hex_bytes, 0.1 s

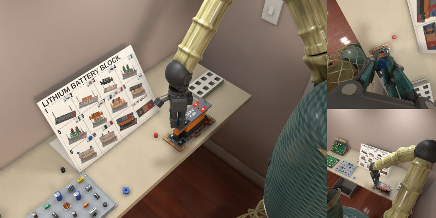R 48 988 828, 1 100 0, -10 0 100, 21. Camera 1964, 0 75 67, 100 0 0

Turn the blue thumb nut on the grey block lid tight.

7FB7FE800804800932ECB
